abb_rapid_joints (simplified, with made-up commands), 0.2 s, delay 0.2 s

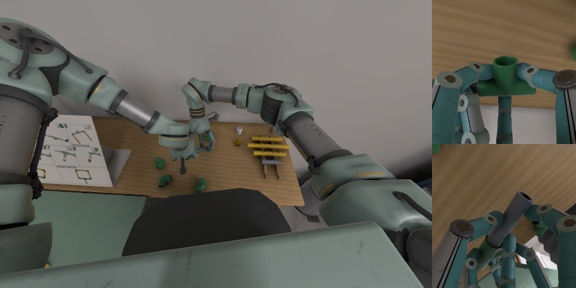R joints 82 6 -93 70 -117 113 25, 481 9 81, -31 -1 -95, -95 -2 31, 33, tips 0 -10 148, 27 21 148, -20 21 147. L joints 108 13 -135 121 -136 64 -138, 460 79 71, 34 1 -94, -48 86 -17, 30, tips 0 24 146, 17 -9 145, -23 -12 146. Torso joints 372. Base. Head -7 53. Camera 101 -8 598, 60 -7 -80, -12 -99 0
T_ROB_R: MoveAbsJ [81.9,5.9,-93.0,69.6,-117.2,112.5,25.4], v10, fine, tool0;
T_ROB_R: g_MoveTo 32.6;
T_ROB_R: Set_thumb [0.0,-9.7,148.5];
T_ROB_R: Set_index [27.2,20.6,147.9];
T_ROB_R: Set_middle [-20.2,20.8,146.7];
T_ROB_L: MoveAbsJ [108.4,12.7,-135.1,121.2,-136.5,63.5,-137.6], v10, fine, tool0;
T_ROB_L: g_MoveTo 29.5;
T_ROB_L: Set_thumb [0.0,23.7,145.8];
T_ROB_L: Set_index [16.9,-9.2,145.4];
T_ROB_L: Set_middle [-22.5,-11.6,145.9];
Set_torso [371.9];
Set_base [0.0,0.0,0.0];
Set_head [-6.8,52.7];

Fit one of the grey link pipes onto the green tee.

T_ROB_R: MoveAbsJ [81.7,7.4,-92.8,71.4,-117.0,112.1,25.6], v40, fine, tool0;
T_ROB_R: g_MoveTo 17.6;
T_ROB_R: Set_thumb [0.0,7.7,139.5];
T_ROB_R: Set_index [20.1,9.6,144.9];
T_ROB_R: Set_middle [-22.9,11.0,146.1];
T_ROB_L: MoveAbsJ [108.4,12.6,-134.7,121.2,-136.6,63.2,-137.6], v30, fine, tool0;
T_ROB_L: g_MoveTo 14.7;
T_ROB_L: Set_thumb [1.0,-5.8,129.8];
T_ROB_L: Set_index [-22.8,6.0,113.5];
T_ROB_L: Set_middle [21.8,10.2,106.2];
Set_head [-6.9,52.7];
